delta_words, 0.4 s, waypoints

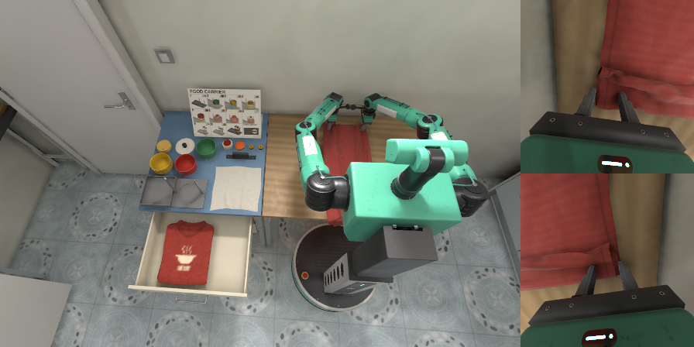R 563 1427 1040, 0 100 -6, 6 6 100, 42. L 358 1424 1053, -1 100 -5, -6 -5 -100, 42. Base. Camera 1625, -4 89 45, 100 5 0

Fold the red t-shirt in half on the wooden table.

R left 1 down 5 L down 6 B500499500
